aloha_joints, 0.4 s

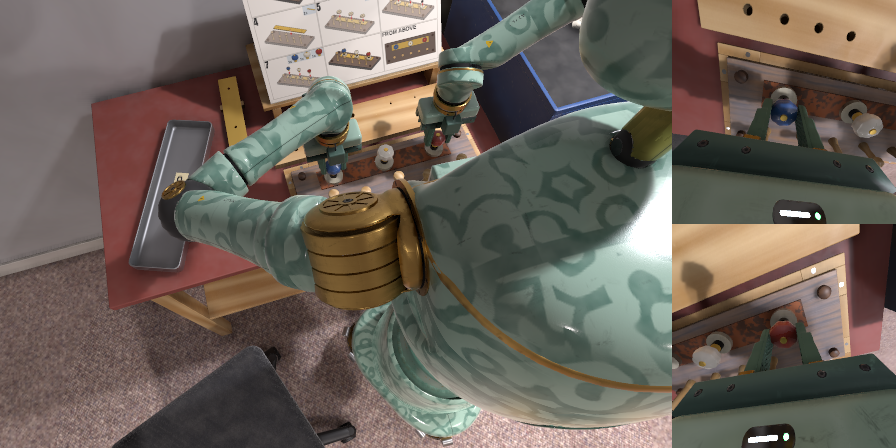R joints 100 8 -128 99 -108 62 -103, 392 -31 70, -1 0 -100, -5 -100 0, 33. L joints 50 48 -68 117 93 -111 101, 378 209 71, 1 0 -100, 4 -100 0, 33. Torso joints 369. Base. Camera -84 284 865, 38 -6 -92, -22 -98 -3
[0.864, 0.830, -1.181, 2.039, 1.624, -1.931, 1.763, 0.30, 1.740, 0.134, -2.227, 1.735, -1.889, 1.077, -1.802, 0.30, 0.369, 0.000, 0.000, 0.000]

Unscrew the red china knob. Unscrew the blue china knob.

[0.879, 0.828, -1.196, 2.029, 1.641, -1.937, 2.657, 0.21, 1.796, 0.088, -2.301, 1.736, -1.815, 0.983, -2.653, 0.00, 0.369, 0.000, 0.000, 0.000]
